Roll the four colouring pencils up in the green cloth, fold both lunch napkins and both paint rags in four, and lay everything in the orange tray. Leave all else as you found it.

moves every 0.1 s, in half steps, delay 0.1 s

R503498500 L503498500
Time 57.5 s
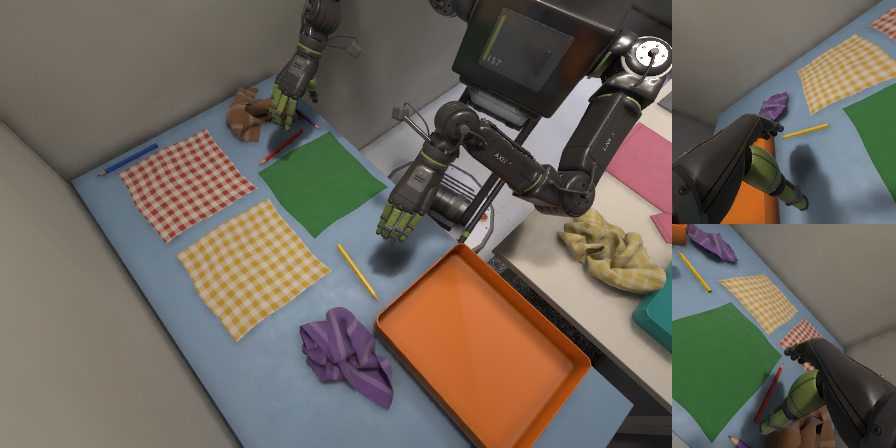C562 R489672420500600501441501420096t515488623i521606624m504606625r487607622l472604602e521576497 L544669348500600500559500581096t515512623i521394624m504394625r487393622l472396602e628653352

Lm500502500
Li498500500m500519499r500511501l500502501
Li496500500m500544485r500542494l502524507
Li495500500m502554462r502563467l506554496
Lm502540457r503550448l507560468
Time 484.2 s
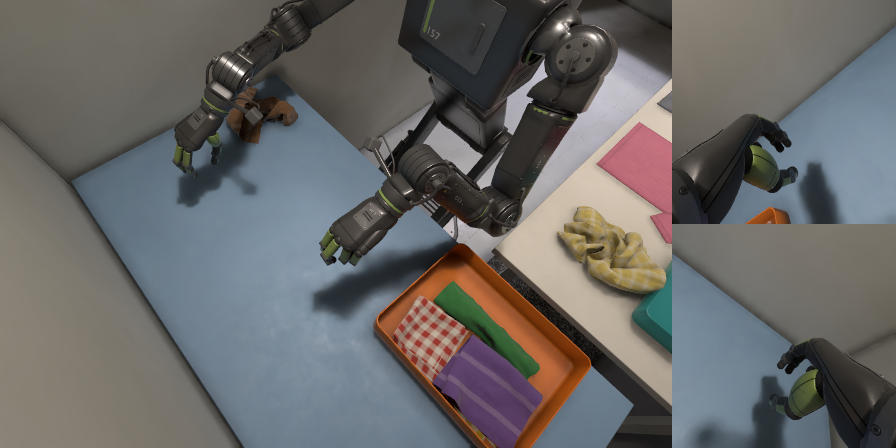C562 R436676380490599491425486435040t515519624i524574625m506574626r490541566l478539559e482651471 L513661322483598488579521557030t515476625i524431625m506430625r490460566l479461560e598668350

B496500500
B484500500
B468500500
L511492507498500501500 B455500500
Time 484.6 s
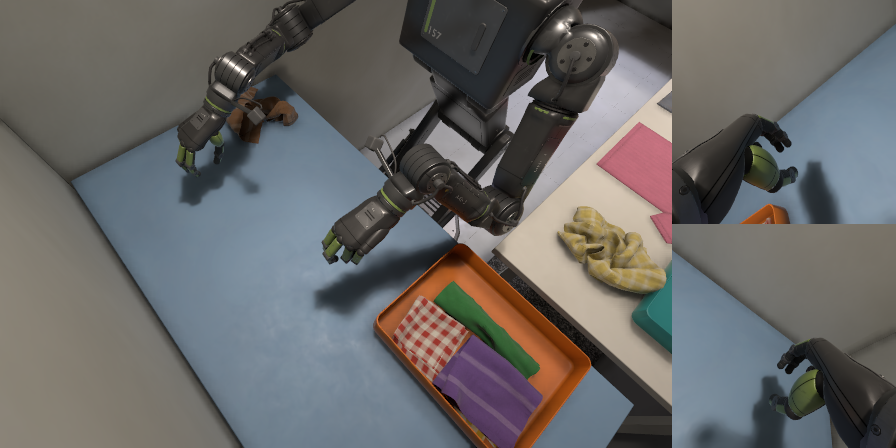C562 R438677382490599491425487435040t515519624i524574625m506574626r490541566l478539559e484650473 L515662324483598489580520557030t515476625i524431625m506430625r490460566l479461560e601668352

B448500499
L505496503 B449501499
B458501500
B471500500
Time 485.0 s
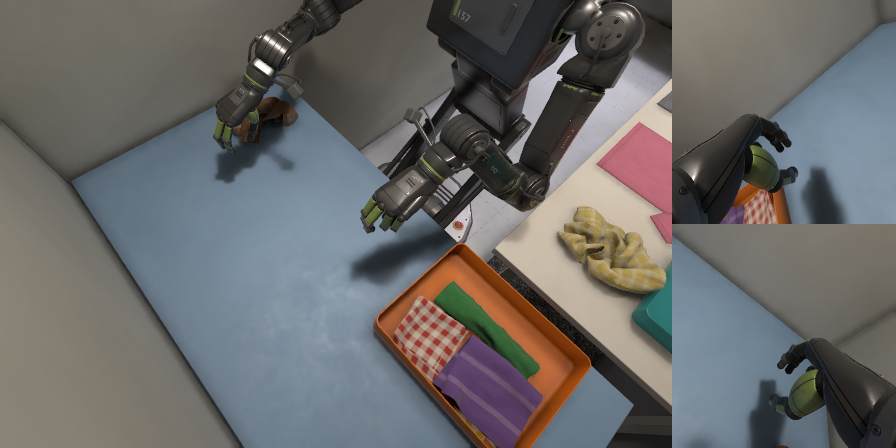C562 R457675399489599490425486435040t515519624i524574625m506574626r490541566l478539559e500651487 L534660340482598487579522557030t515476625i524431625m506430625r490460566l479461560e617668366

B488500500
hold
hold
hold
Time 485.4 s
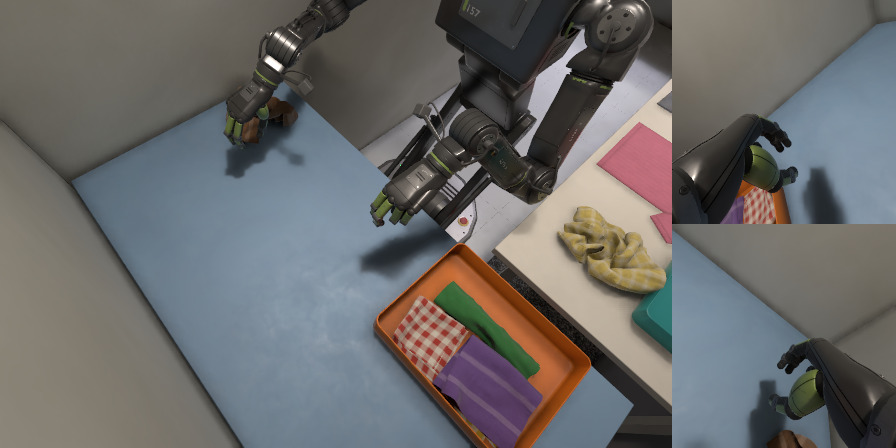C562 R459676400490599491425486435040t515519624i524574625m506574626r490541566l478539559e506650491 L537661342483598488580521557030t515476625i524431625m506430625r490460566l479461560e622668370

hold
hold
hold
hold
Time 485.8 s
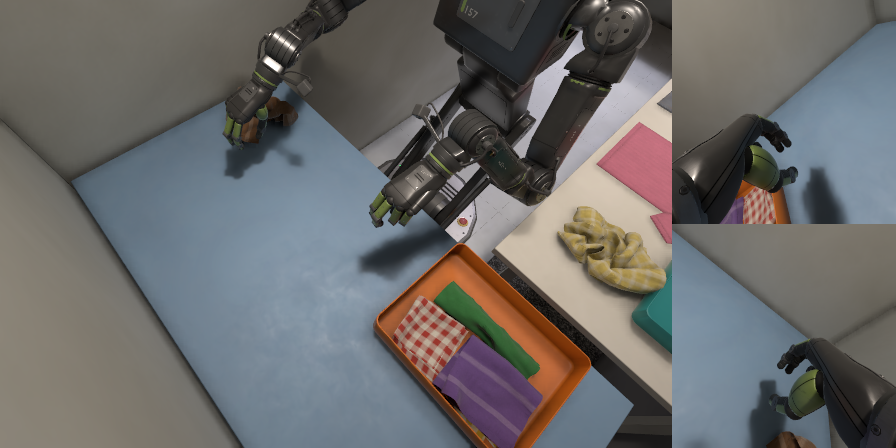C562 R460676401490599491425486435040t515519624i524574625m506574626r490541566l478539559e506651491 L537661342482598488580521557030t515476625i524431625m506430625r490460566l479461560e622668370

hold
hold
hold
R503494503
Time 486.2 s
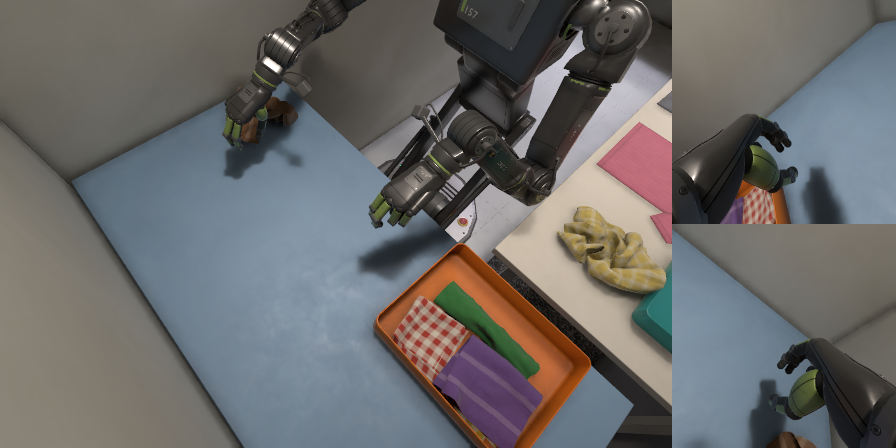C562 R459676400490599491425486435040t515519624i524574625m506574626r490541566l478539559e506651491 L537661342483598488580521557030t515476625i524431625m506430625r490460566l479461560e622668370

R500494510e506508495
R498492517504500499500e514518491
R496490527506500498500e520524489
R492490538506500495500e525528490
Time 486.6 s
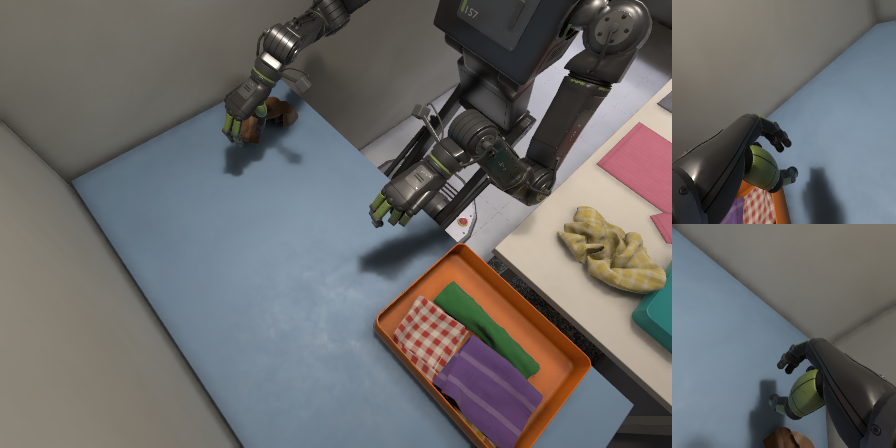C562 R459675403490599493425488435040t515519624i524574625m506574626r490541566l478539559e507652491 L537661342483598488580521557030t515476625i524431625m506430625r490460566l479461560e622668370

R492496550508500494500e531532490
R494504559509500492500e534534491
R495512566510502490500e535532492
R499518568508502488500e533528493
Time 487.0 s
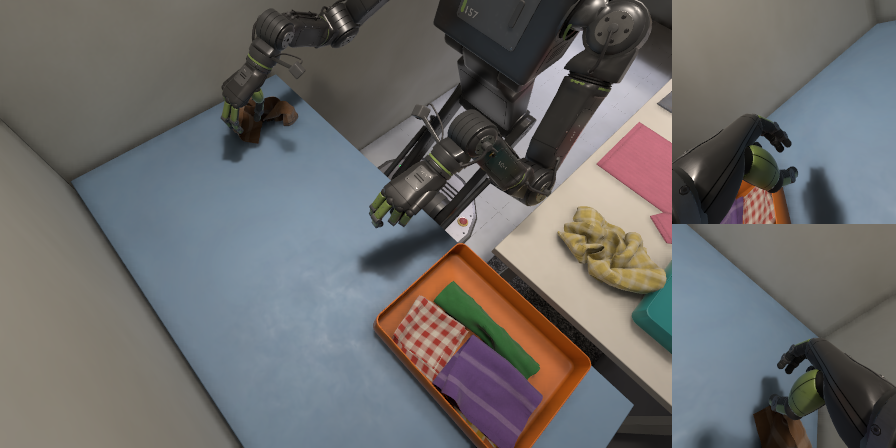C562 R457675415496600498424496435040t515519624i524574625m506574626r490541566l478539559e514659489 L537661342483598488580521557030t515476625i524431625m506430625r490460566l479461560e622668370

R501518561507500489500e529524494
R502516547506500492500e522518495
R503508529e512510495
hold
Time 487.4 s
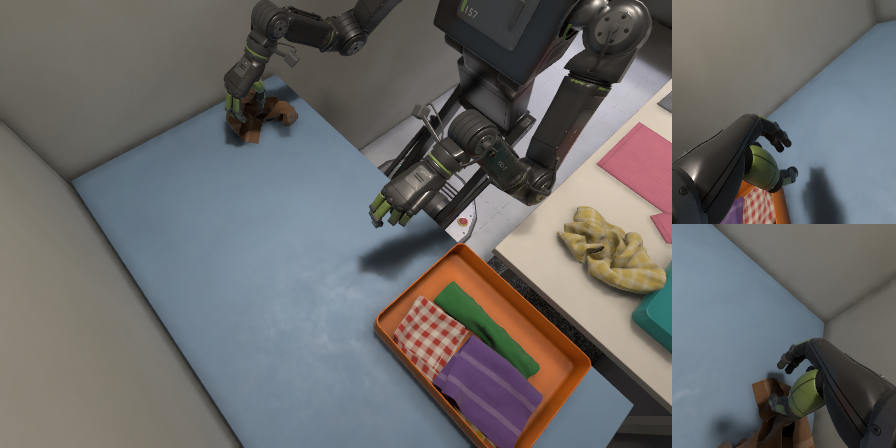C562 R458680427504600503424505435040t515519624i524574625m506574626r490541566l478539559e520665488 L537661342483598488580521557030t515476625i524431625m506430625r490460566l479461560e622668370

R504498502502500499500
R503498500
hold
hold
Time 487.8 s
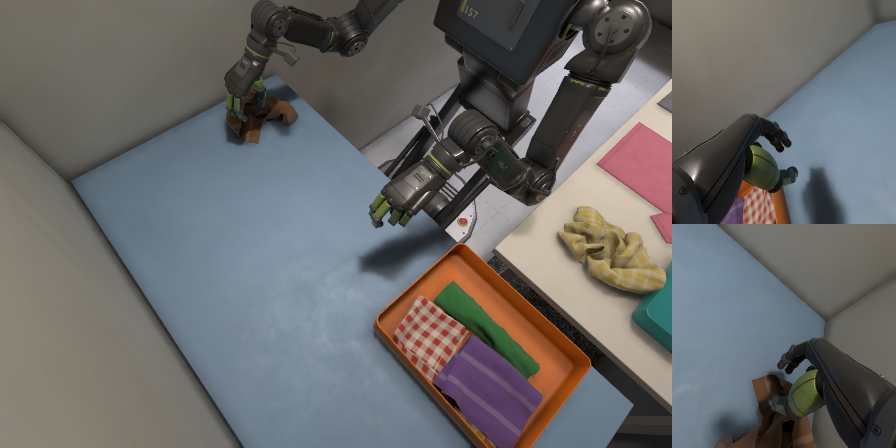C562 R458680428504600504424506435040t515519624i524574625m506574626r490541566l478539559e521665488 L537661342483598488580521557030t515476625i524431625m506430625r490460566l479461560e622668370

hold
R502496499
R503496497
hold
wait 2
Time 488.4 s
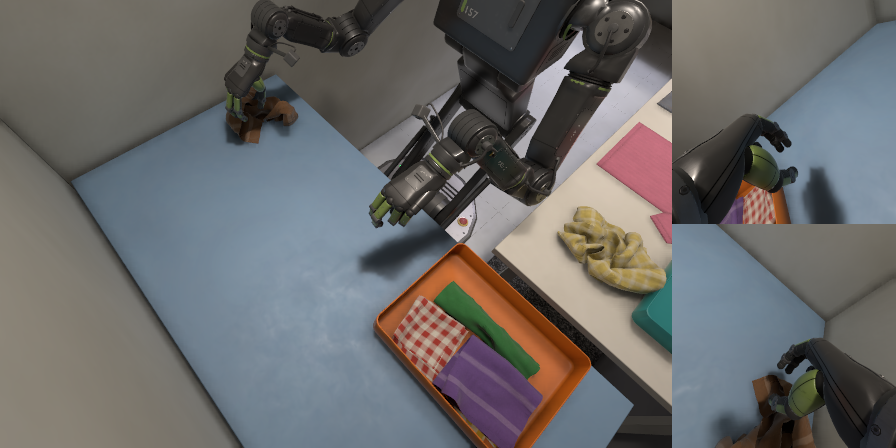C562 R458680427504600504424506435040t515519624i524574625m506574626r490541566l478539559e521665488 L537661342483598488580521557030t515476625i524431625m506430625r490460566l479461560e622668370

R500504500498494501500t500503500i500498500m500498500
R496510498498486501500t500509499i499495500m500495499r500500499l501500499
R489516496498480501500t500504500i499498500m500498500r500499500l501500500
R486520493498474501500t501510498i499495499m500495499r500500499l500500499
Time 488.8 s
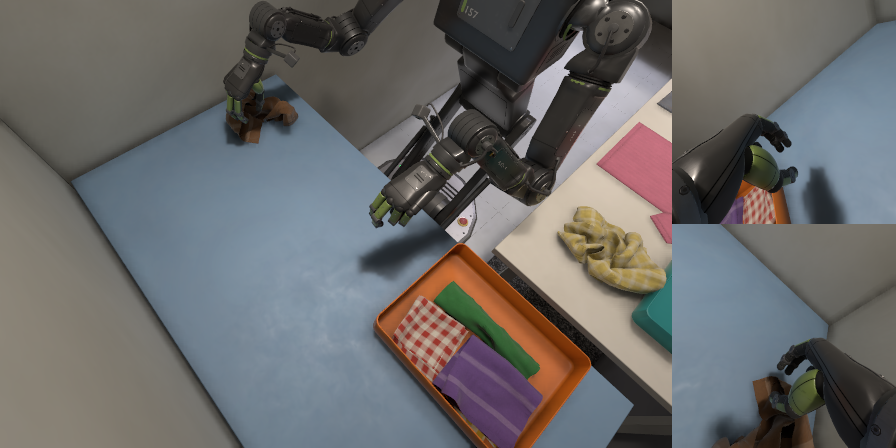C562 R457682427504600503429505430032t515525624i524571625m506571625r490541565l479539559e521665489 L537661342483598488580521557030t515476625i524431625m506430625r490460566l479461560e622668370

R486522493498470501500t500498500i501500500m500499500r500500501l500500501
R486522493497470503500i501500500
R486520493497470503500t499495501
R486520493498470504500
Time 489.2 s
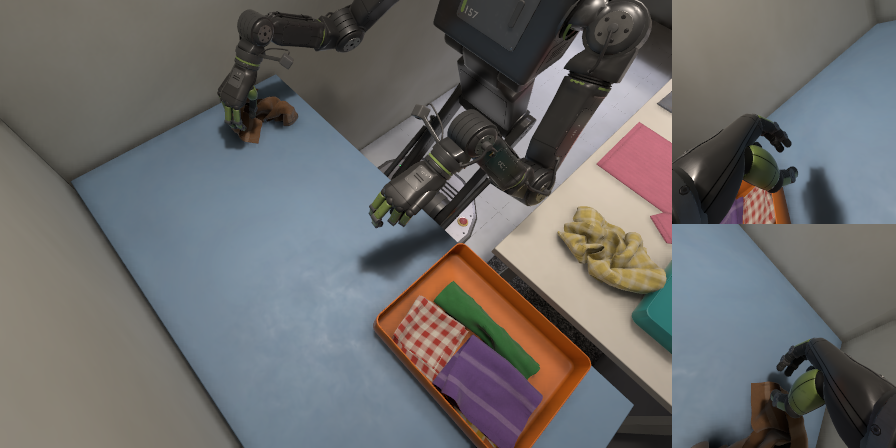C562 R453687425502600502446503416030t515525624i524570625m506570625r490540566l479539560e518663490 L537661342483598488580521557030t515476625i524431625m506430625r490460566l479461560e622668370

R486522493498470504500
R488522495498474501500
R492520496498484501500
R499518498
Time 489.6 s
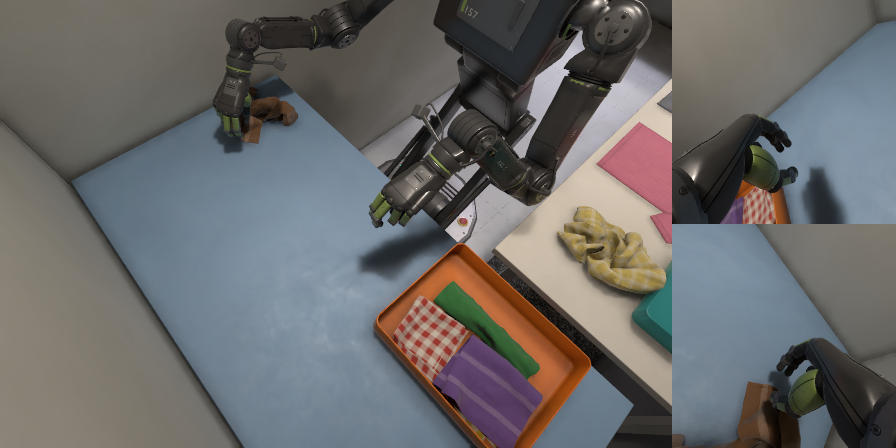C562 R450692424500600502465502406032t515523624i524570625m506570625r490540566l479539560e515660489 L537661342483598488580521557030t515476625i524431625m506430625r490460566l479461560e622668370

R503516500500498500500
R503516500
R503516500
R503518500
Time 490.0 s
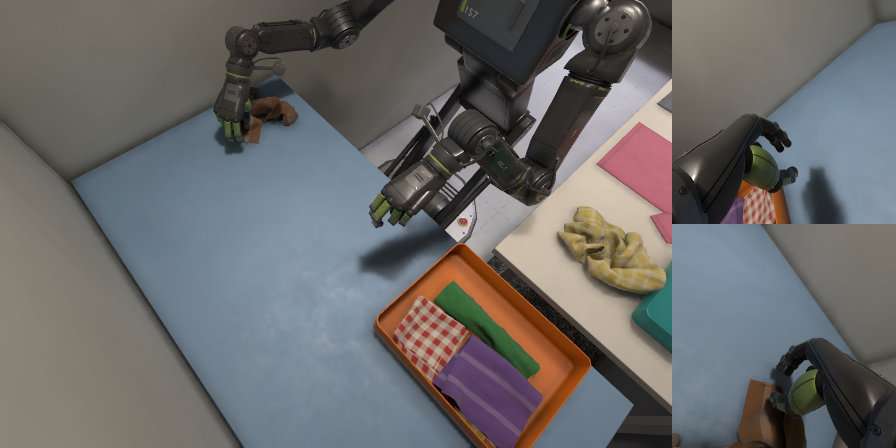C562 R450697424500600501467502406032t515523624i524570625m506570625r490540566l479539560e515660489 L537661342483598488580521557030t515476625i524431625m506430625r490460566l479461560e622668370

R503518500
R503518500
R503516500
R503516500
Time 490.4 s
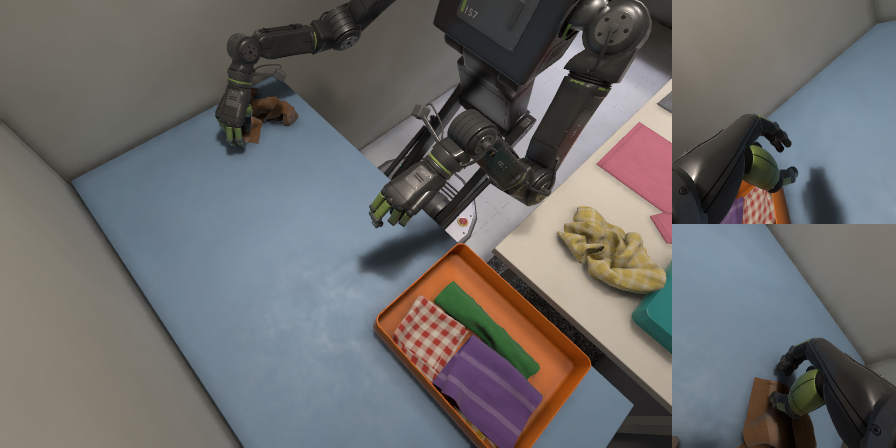C562 R450701424501600501467502406032t515523624i524570625m506570625r490540566l479539560e516661489 L537661342483598488580521557030t515476625i524431625m506430625r490460566l479461560e622668370

R503512500
R500508500
R500502500
hold
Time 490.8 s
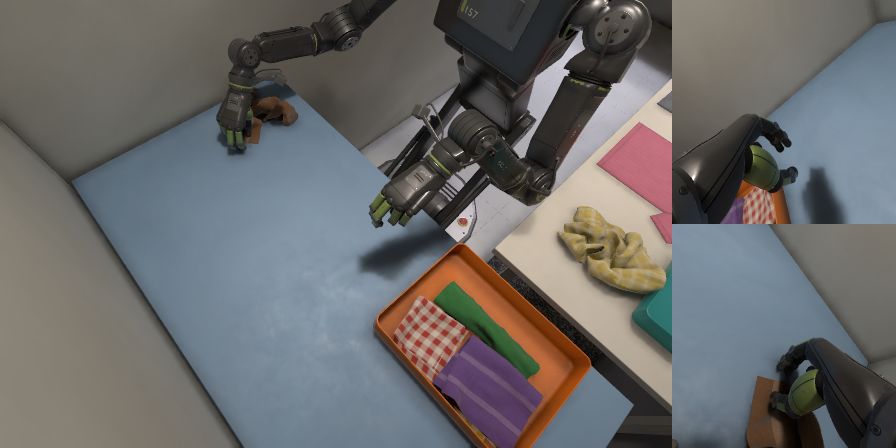C562 R450704424500600501467502406032t515523624i524570625m506570625r490540566l479539560e516662489 L537661342483598488580521557030t515476625i524431625m506430625r490460566l479461560e622668370

hold
R502498499506500498500
R502498499512500495500
R500498497515500496500
R499498498515500496500
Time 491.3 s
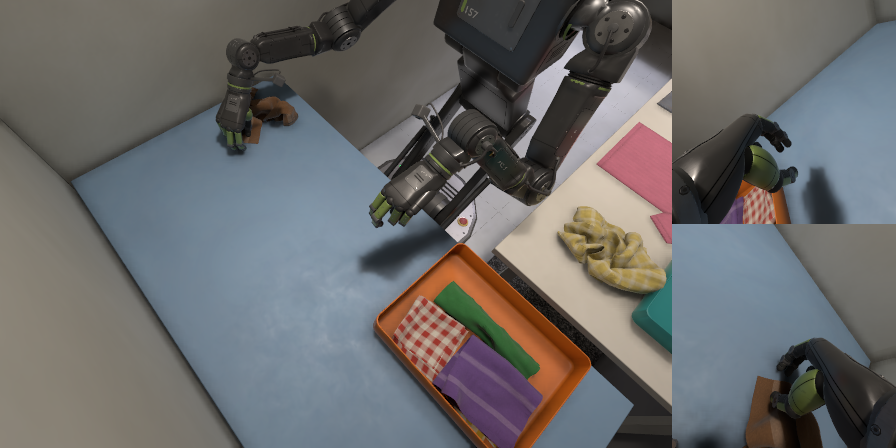C562 R450704423502600506467506406032t515523624i524570625m506570625r490540566l479539560e515660487 L537661342483598488580521557030t515476625i524431625m506430625r490460566l479461560e622668370

R500498500515500496500i499501500
R500498500515500496500
hold
Ri500501501
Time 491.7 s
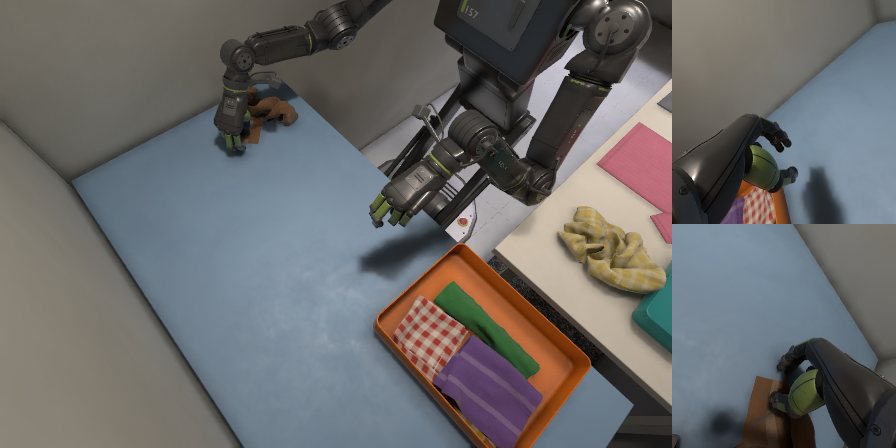C562 R450703423506598517467517407032t515523624i523570625m506570625r490540566l479539560e512656483 L537661342483598488580521557030t515476625i524431625m506430625r490460566l479461560e622668370

hold
hold
R502500506t500501500i500501500
R505500509t500506499i500498499m500498499r500500499l500500499
R505502509t501512498i500494499m500495499r500500497l500500497
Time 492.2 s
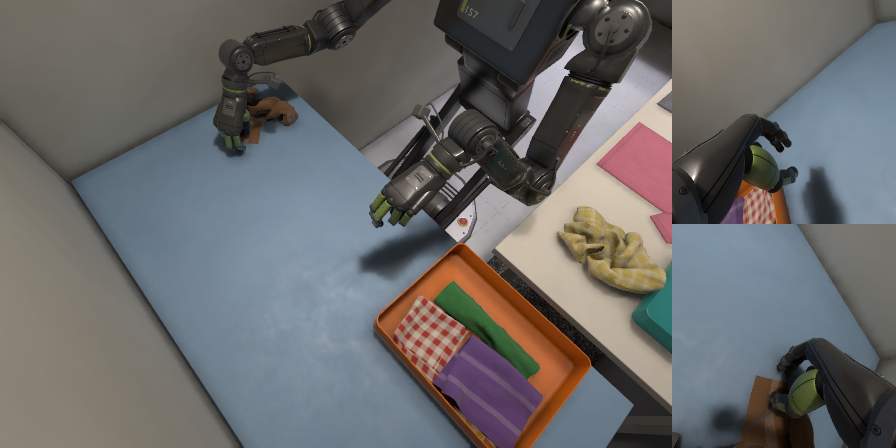C562 R449703423506598517467518407032t515523624i523570626m506570625r490540566l479539560e512656483 L537661342483598488580521557030t515476625i524431625m506430625r490460566l479461560e622668370

R504500507t501511498i500494499m500495499l501500497
R505500506t501514496i499492498m500493498r500500497
R504498505t501509498i499494499m500495499r500500497l501501497
R504498505t501508498i499495499m500495499r500500497
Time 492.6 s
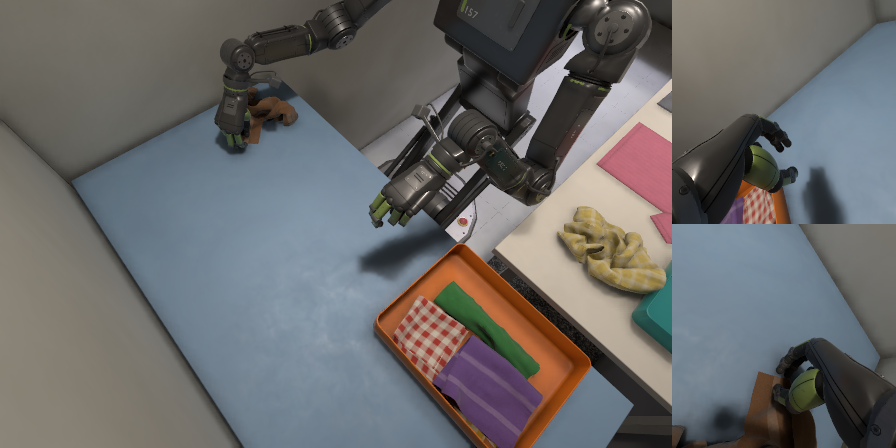C562 R450704425506598518467519407012t516536622i523563624m506564623r490540563l479539557e512657484 L537661342483598488580521557030t515476625i524431625m506430625r490460566l479461560e622668370

R504498505496500501500t500503500r500500497l500500498
R505498506t498491504i501502502m500500502r500500505l500499505
R504498507496500501500i501506502m500504502
R504498507494500502500t500499501i501501501m500500501r500500503l500500503
